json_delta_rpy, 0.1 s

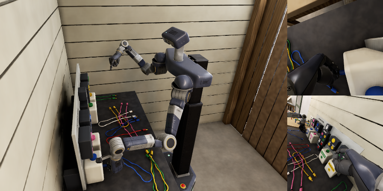R 403 -426 335, 12 32 -94, 76 58 30, 0, tips 33 78 94, 29 110 121, 6 41 64, -10 38 59, -22 37 54. L 546 359 64, 30 -71 -63, 28 -57 77, 0, tips 13 -37 124, 23 -52 126, 6 -51 126, -10 -43 56, -22 -42 51. Base. Camera 566 1184 1014, -22 -83 -51, -97 24 2

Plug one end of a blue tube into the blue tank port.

{"right": {"position": {"x": 1.1, "y": -0.2, "z": -0.4}, "rotation": {"roll": 0.0, "pitch": 0.2, "yaw": 0.0}}, "left": {"position": {"x": -5.6, "y": 1.2, "z": -0.7}}, "base": {"forward": 0.3, "left": 0.0, "turn_left": 0.0}}
